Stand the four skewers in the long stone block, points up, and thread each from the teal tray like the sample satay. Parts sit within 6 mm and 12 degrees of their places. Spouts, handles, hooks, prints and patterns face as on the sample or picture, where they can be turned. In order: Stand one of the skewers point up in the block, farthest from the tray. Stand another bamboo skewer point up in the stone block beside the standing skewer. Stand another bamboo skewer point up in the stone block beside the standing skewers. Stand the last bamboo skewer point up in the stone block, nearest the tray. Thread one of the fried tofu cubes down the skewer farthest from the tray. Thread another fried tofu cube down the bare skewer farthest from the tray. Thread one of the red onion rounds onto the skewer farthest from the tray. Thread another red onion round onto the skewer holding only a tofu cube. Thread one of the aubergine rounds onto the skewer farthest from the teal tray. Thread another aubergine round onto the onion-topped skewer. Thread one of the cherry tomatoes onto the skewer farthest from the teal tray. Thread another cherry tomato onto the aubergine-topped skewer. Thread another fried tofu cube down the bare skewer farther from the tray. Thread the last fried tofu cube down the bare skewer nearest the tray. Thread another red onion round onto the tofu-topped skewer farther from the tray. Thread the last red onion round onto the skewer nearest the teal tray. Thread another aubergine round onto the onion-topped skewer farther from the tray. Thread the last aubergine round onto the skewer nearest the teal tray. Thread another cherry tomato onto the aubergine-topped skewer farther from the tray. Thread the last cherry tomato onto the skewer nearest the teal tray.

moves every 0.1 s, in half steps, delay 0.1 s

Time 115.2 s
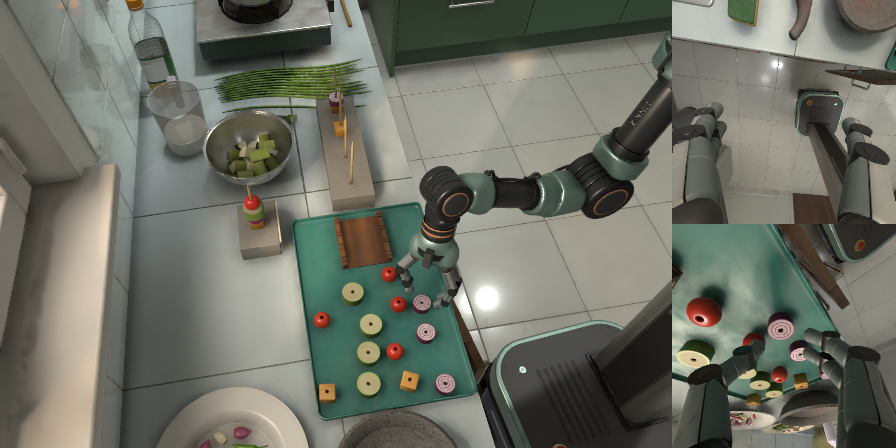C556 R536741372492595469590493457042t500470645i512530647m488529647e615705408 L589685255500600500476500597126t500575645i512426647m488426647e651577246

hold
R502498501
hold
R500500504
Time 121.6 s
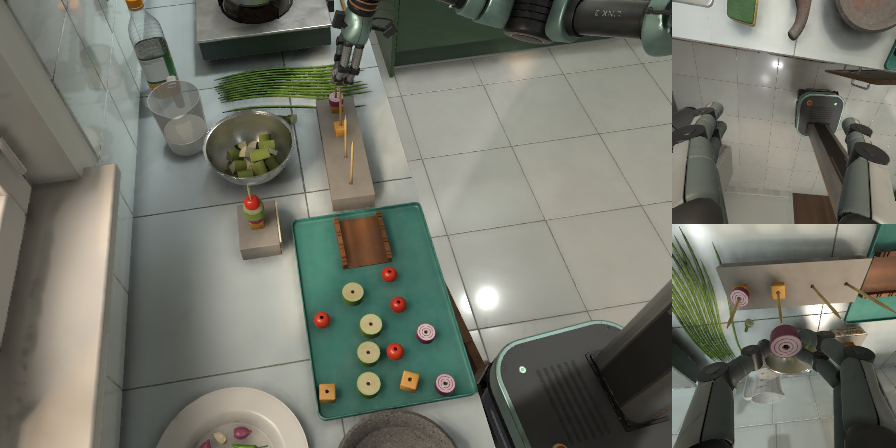C556 R497698482470595490514494401027t500479645i512524646m488521646e591663479 L589685256500600500476500597126t500575645i512426647m488426647e651577246

hold
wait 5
R502512501499500502500t500511496i500492498m500491497
R501528503t500520492i500485496m500484495
R504536501501500503500t500528486i500478492m500477491
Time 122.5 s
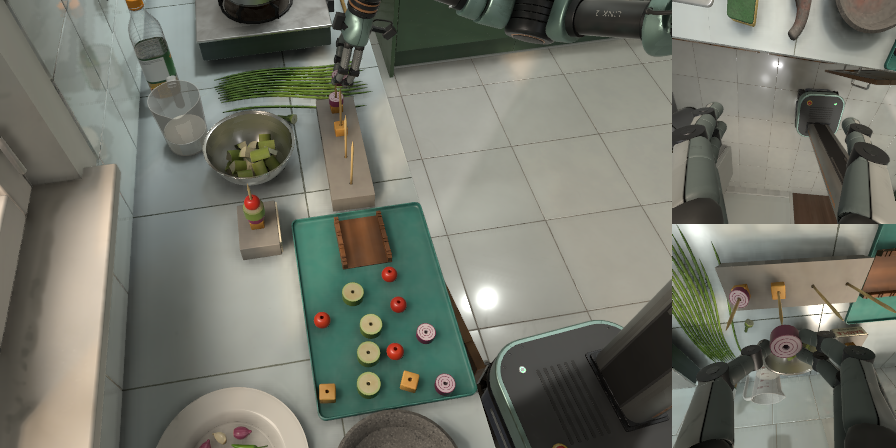C556 R497700482469595490514494401026t500479645i512524646m488521646e591663479 L589685256500600500476500597126t500575645i512426647m488426647e651577246

R502536501t500528486
R502534501t500528486i500478492
R503532499499500502500m500478491
R506542500t500526487m500477491
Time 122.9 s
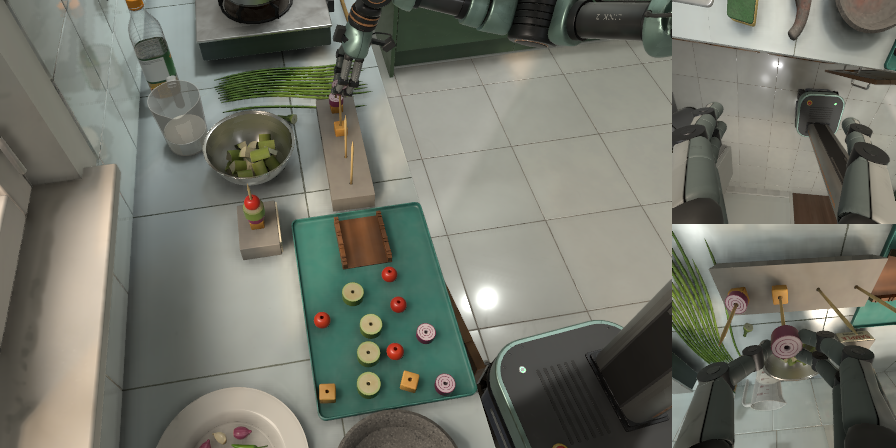C556 R496706482468594490514495401023t500481644i512523646m488520646e593666478 L589685256500600500476500597126t500575645i512426647m488426647e651577246

R504552501
R500564504
R500574504
R503580503
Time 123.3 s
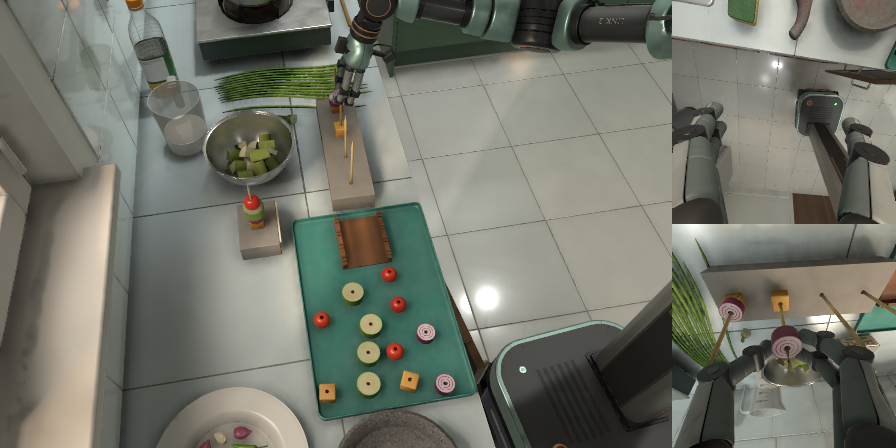C556 R496716482467594490515494401023t500481644i512523646m488520646e594669477 L590685255500600500476500597126t500575645i512426647m488426647e651577246

R504582501
R504582501
R504578501
R504566501
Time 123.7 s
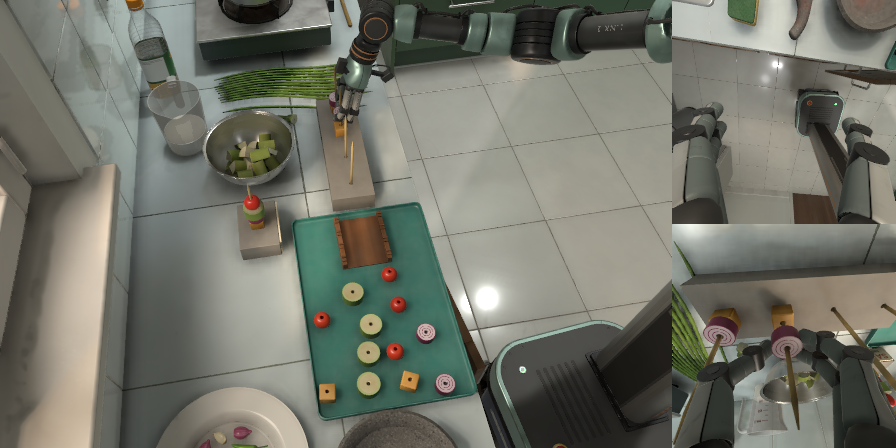C556 R496728482467594490515494401023t500481644i512523646m488520646e593673474 L590685255500600500476500597126t500575645i512426647m488426647e651577246

R504552501
R504534501
hold
R506522500
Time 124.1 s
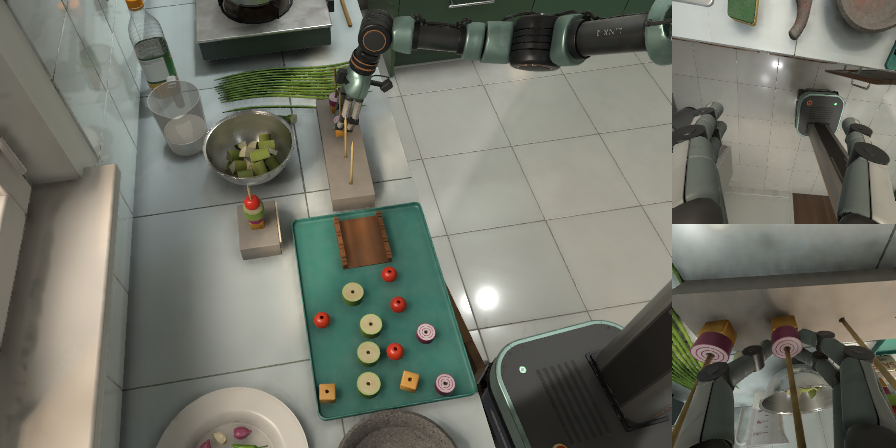C556 R496733482467594490514495401023t500481644i512523645m488520646e593675471 L590685255500600500476500597126t500575645i512426647m488426647e651577246

hold
hold
R504510501t500514495i500488497m500489497
R504502500t500499500i500499500m500499500
R504498501t500499500i500501500m500501500
